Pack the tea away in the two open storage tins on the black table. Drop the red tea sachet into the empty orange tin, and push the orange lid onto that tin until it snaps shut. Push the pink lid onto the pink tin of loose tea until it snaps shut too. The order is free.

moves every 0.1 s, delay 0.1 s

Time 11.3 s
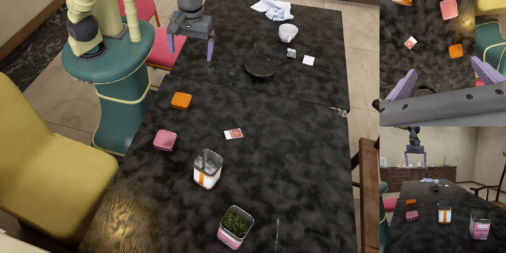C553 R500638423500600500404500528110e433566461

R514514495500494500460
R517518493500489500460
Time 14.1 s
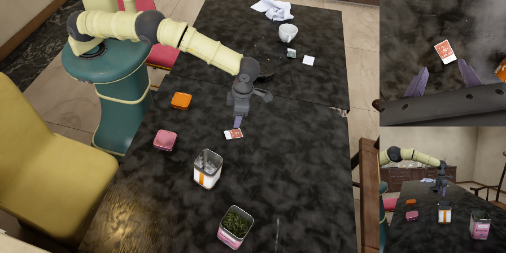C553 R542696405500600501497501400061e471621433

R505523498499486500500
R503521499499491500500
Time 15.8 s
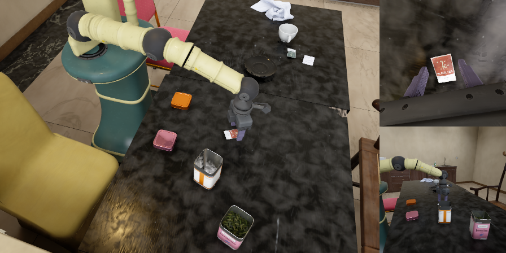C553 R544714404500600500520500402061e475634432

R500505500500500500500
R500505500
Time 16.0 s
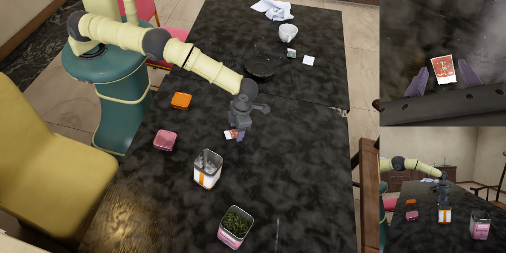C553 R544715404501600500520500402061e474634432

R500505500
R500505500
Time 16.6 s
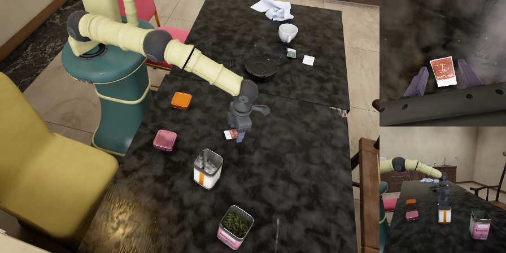C553 R544716404500600500520500402061e475635432

hold
hold
R499500501500500500460
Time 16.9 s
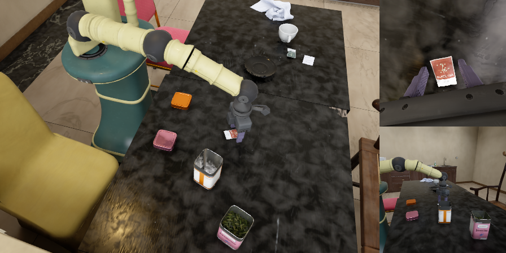C553 R544716404500600500520500402061e475635432

R499500501500500500460
R500500500500500500468
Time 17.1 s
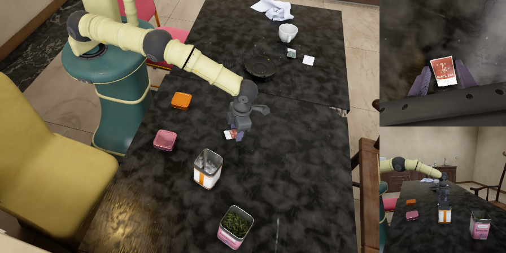C553 R544716404500600500520500402041e475635432

hold
hold
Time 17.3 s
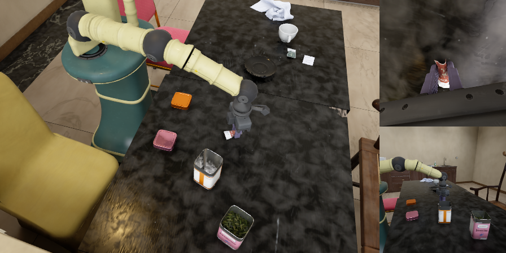C553 R544716404500600500520500402019e475635432

hold
hold
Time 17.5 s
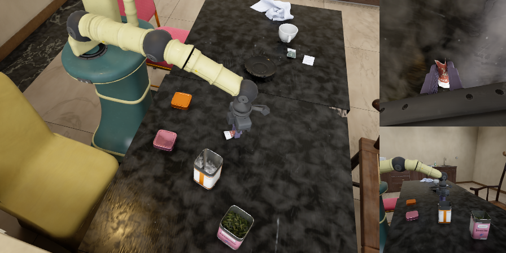C553 R544716404500600500520500402019e475635432

hold
hold
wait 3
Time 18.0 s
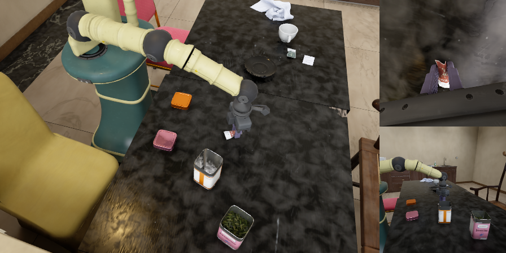C553 R544716404500600500520500402019e475635432

hold
hold
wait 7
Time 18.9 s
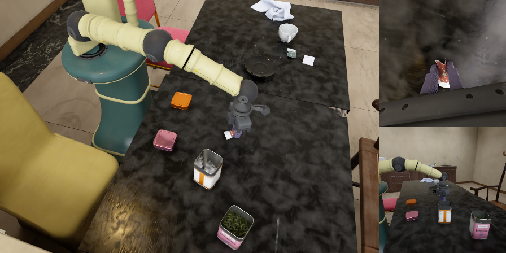C553 R544716404500600500520500402019e475635432

hold
hold
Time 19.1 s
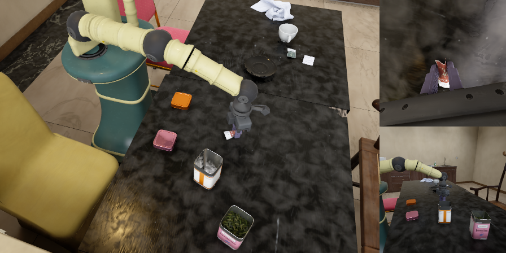C553 R544716404500600500520500402019e475635432

R500499500
hold
R499500499
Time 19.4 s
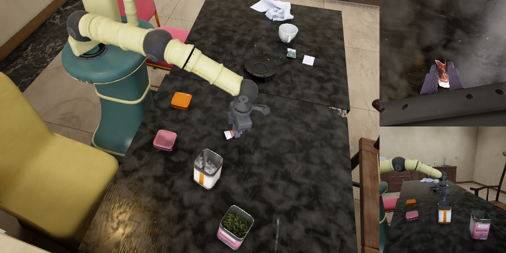C553 R544716404500600500520500402019e475635432

hold
R500500501
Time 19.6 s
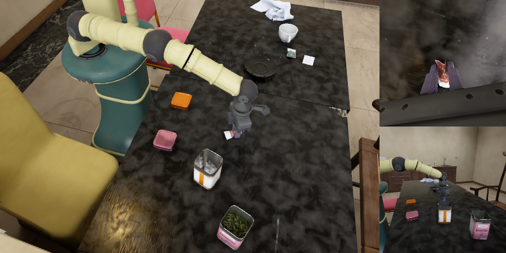C553 R544716404500600500520500402019e475635432

hold
R500499501500500500497
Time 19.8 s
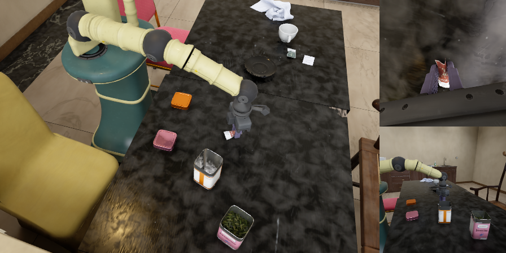C553 R544716404500600500520500402019e475635432

R500499500500500500496
R500500500
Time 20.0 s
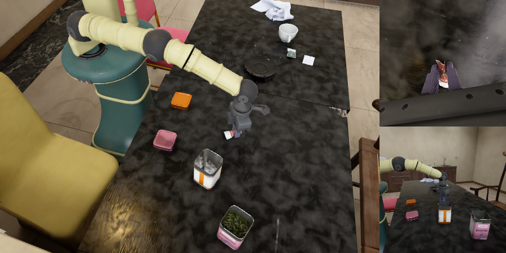C553 R544716404500600500520500402015e475635432

R500500500500500500503
R500492499500501499500
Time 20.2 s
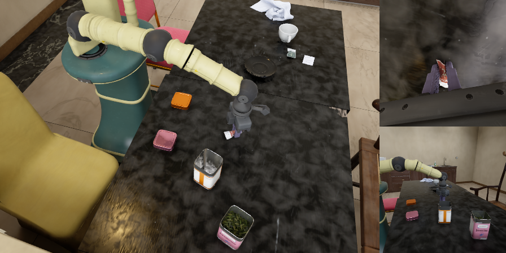C553 R544716404500600500520500402015e475635432

R499481498500503498500
R498471495499506495500
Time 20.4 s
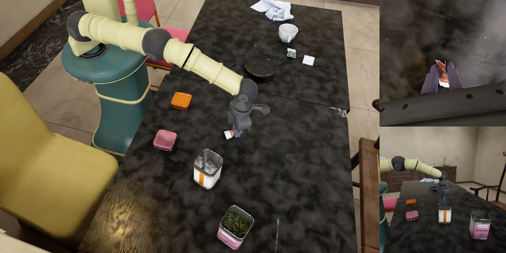C553 R544714404501600500519500402018e474634432

R497465493498510491500
R495462489498512489500
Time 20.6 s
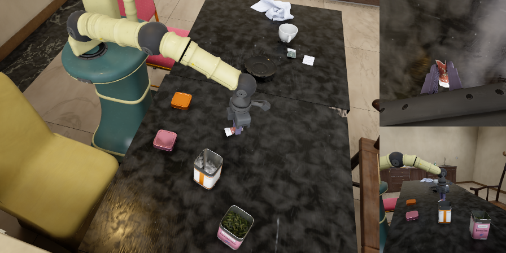C553 R544707402506600499513498401018e472628431

R493462485498513489500
R491465481497513489500
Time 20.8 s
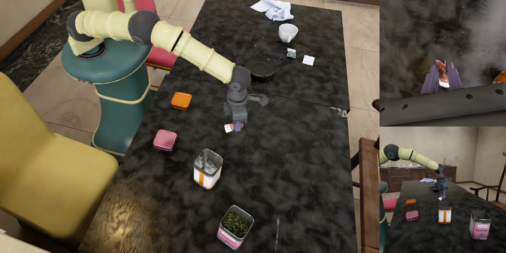C553 R543699400514599496503495400018e467618430

R488467478497513488500
R486469476498513488500
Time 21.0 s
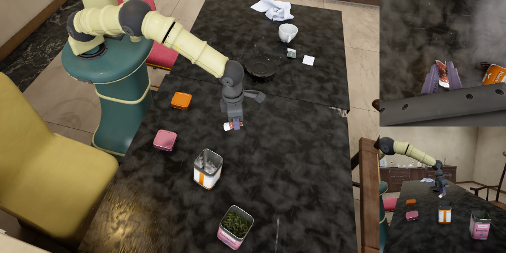C553 R541692395522597492493493400018e461609429

R485472473498513489500
R484476471498512489500
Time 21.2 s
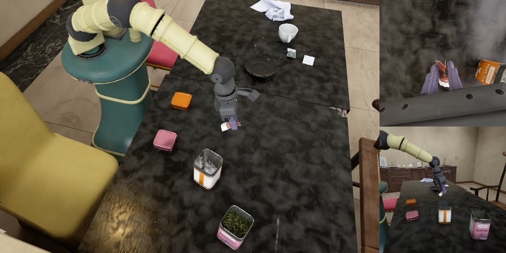C553 R537685390530595488482493402018e455602428

R482478469497512489500
R480482468497513489500
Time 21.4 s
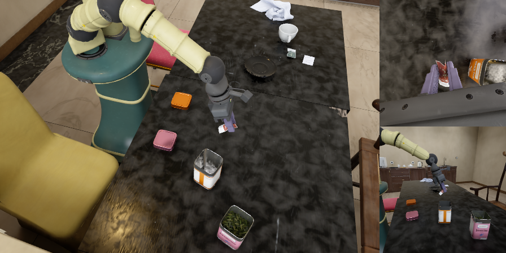C553 R534680383537591483473493404018e449597427

R480486467498513488500
R480490465498513488500
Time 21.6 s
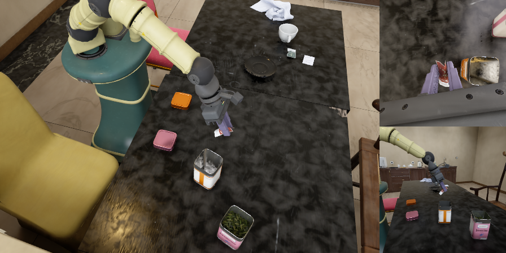C553 R529676376542588477463494407018e444593427

R479494464497513489500
R481500468498511490500
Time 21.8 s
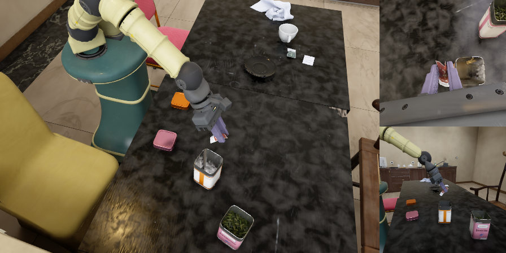C553 R525674368548583471453496412018e440591425

R483504472498509491500
R486509478499507494500
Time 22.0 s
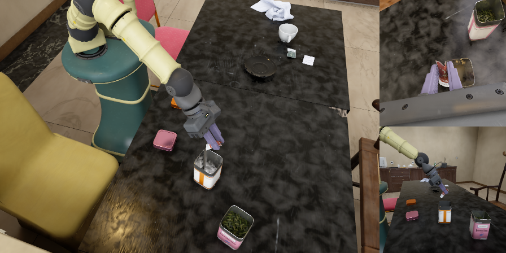C553 R521675361551579466446499416018e436591423

R491512487
R496509494499501499500
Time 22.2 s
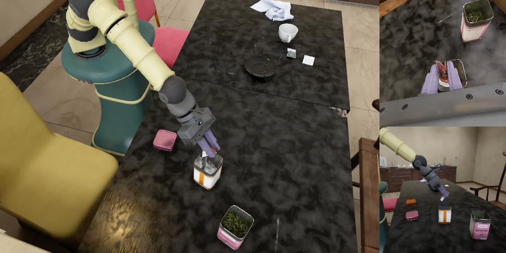C553 R518677357552577463442500418018e435592421

hold
R500499501500500500500
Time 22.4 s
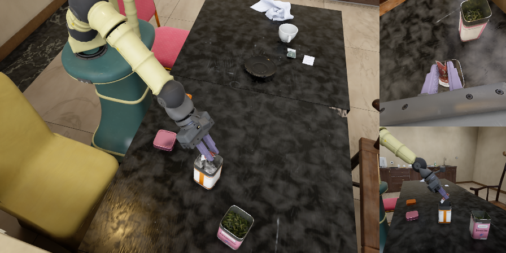C553 R517679356553576463442500419018e434593420

R500499501
hold
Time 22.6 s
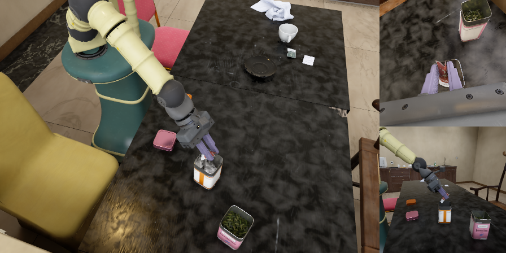C553 R517678356553576463442500418018e434593420

R500502500
R501508500
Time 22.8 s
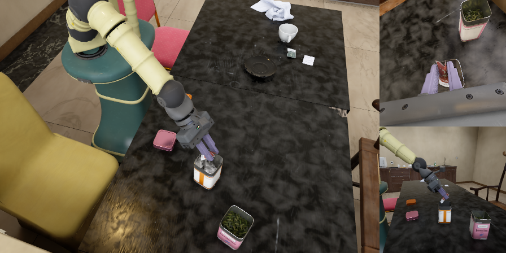C553 R517679356553576463442500419018e434593420

R501514499500499500500
R500516499
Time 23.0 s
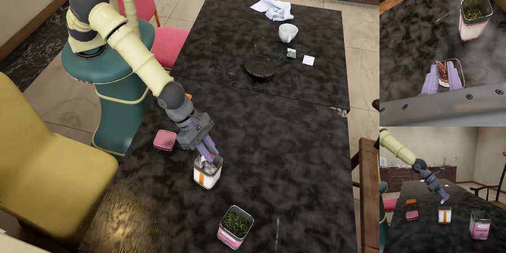C553 R518681356553577463442500418018e435594419

R499512499
R500506501
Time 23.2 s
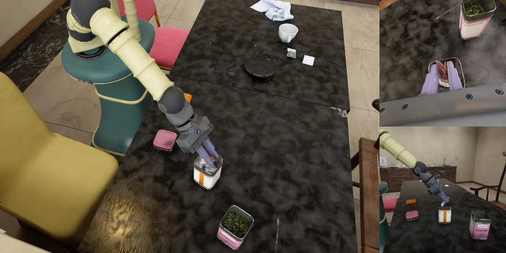C553 R517684355553577463443500418018e435596418

hold
hold
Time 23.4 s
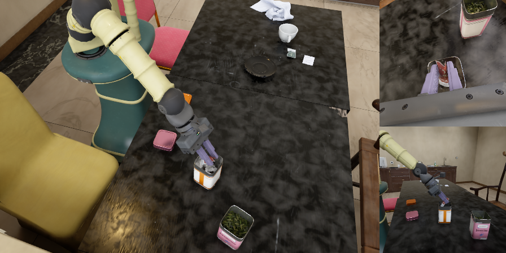C553 R518685356553576463443500418018e436597418

R500500500500500500531
hold
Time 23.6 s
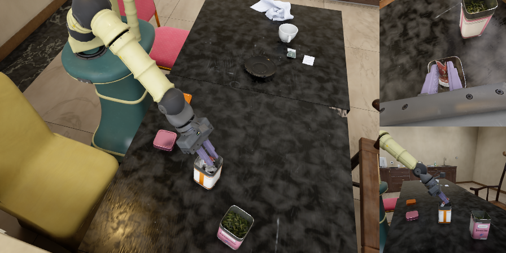C553 R518685356553576463443500418018e436597418

hold
hold
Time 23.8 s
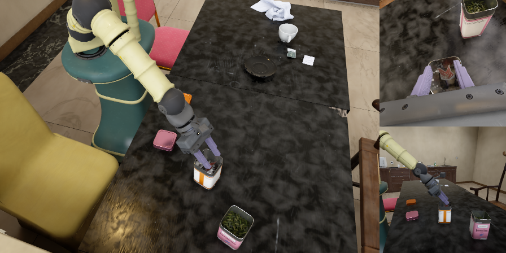C553 R518685356553576463443500418050e436597418

hold
hold
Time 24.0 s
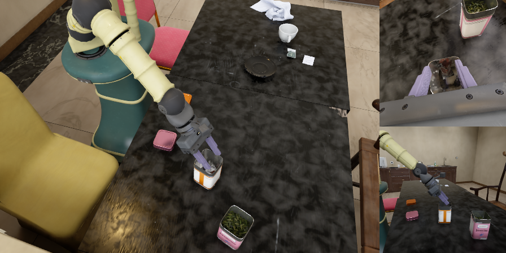C553 R518685356553576463443500418049e436597418

hold
hold
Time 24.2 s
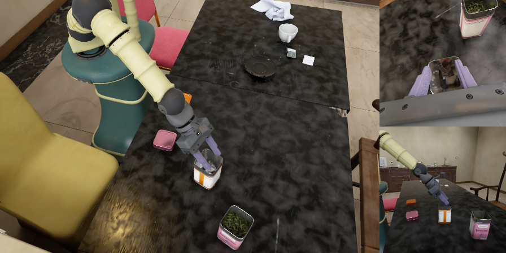C553 R518685356553576463443500418049e436597418

hold
R496491504500500501540
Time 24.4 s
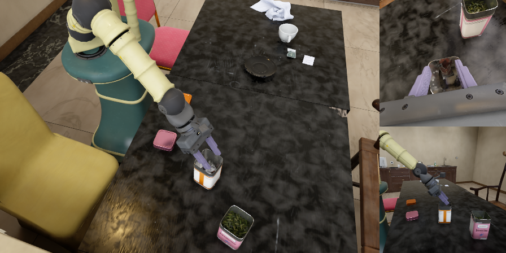C553 R518685356553576463443500418049e436597418

R492483511500499501540
R488479524501498501540
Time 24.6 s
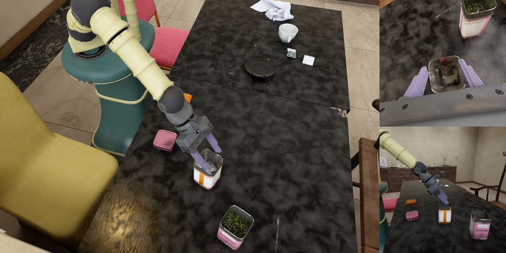C553 R517683357552577463443500418073e435595418

R485482536502496503522
R485487544502495504500
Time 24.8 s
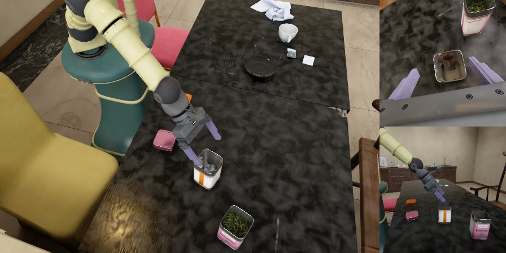C553 R514679363552578465445500417106e432590421

R485493549502495504500
R486498551502495504500
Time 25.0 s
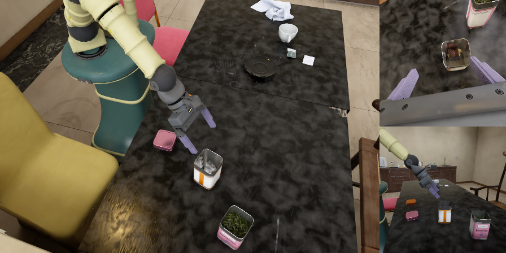C553 R510676373551580468448499415105e430584427

R486501551502495504500
R487504551502495504500
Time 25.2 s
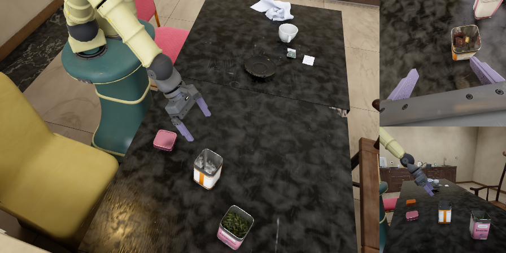C553 R507676384550581471451499413105e428579432

R487507550502495504500
R488509550502495504500
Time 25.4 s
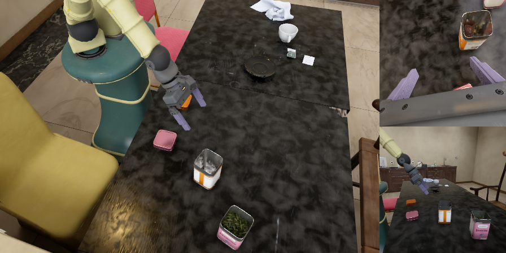C553 R504677395549583474454499411105e427574438

R488511550502495505500
R488513549502495505500
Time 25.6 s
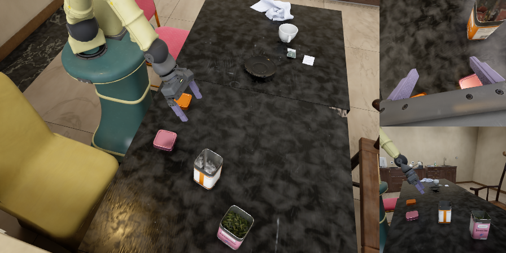C553 R501680406547585477458499409105e428571444

R488516548502495504500
R488520547503495504500
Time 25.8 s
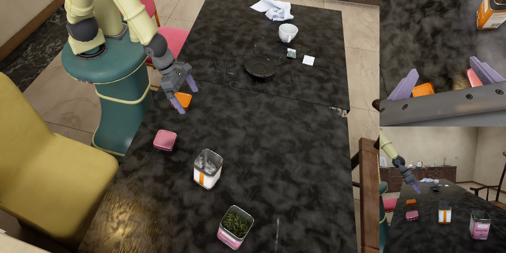C553 R499683417545587479461498408105e430569449

R489523546503495504500
R490527542502495504500
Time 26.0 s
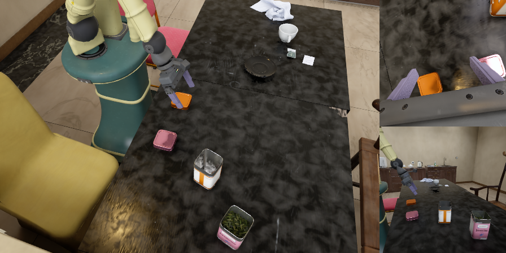C553 R496687427544588483465499406105e432569453

R490531538502495504500
R492533531502496504500
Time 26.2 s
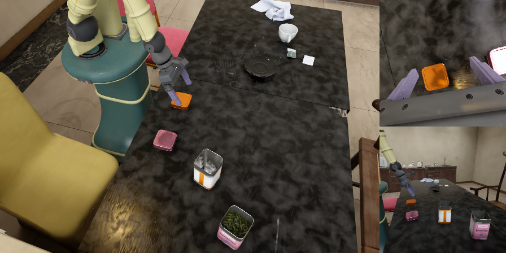C553 R494694436542590486468500405105e437570457

R494531521501497503500
R496525513
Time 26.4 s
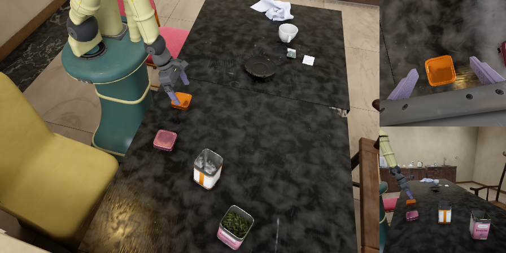C553 R492701442539591488471500404105e443573458

R498518507
R499510503
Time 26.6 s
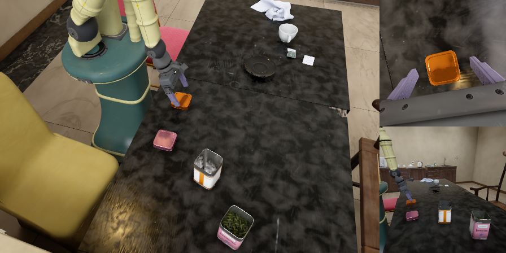C553 R492706445539591488472500404105e449576459

hold
hold
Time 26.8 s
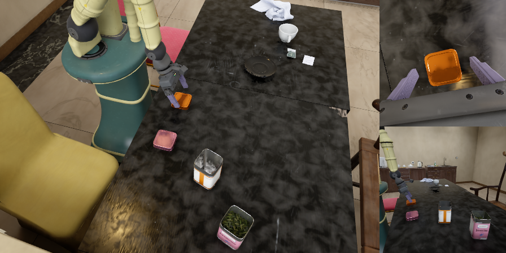C553 R491708445539591488472500404105e451578458

hold
hold
R500507501
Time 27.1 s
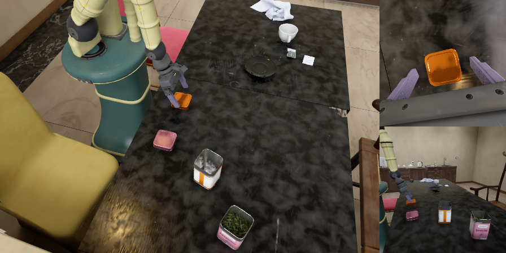C553 R491708445539591488472500404105e451578458

R500514502500499500500
R501516502
